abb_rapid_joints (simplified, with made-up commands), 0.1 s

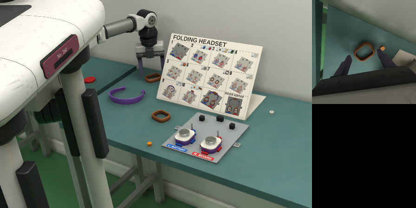R joints -24 92 94 59 86 87 130, 899 -59 777, 0 0 -100, 27 -96 0, 76. Torso joints 525. Base. Camera -642 -601 1546, 82 29 -49, 27 -96 -10
MoveAbsJ [-24.1,92.0,94.5,58.8,86.1,87.3,130.1], v10, fine, tool0;
g_MoveTo 76.1;
Set_torso [524.6];
Set_base [0.0,0.0,0.0];

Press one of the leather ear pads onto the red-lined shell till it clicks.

MoveAbsJ [-23.8,90.9,94.9,58.1,86.2,86.8,130.5], v80, fine, tool0;
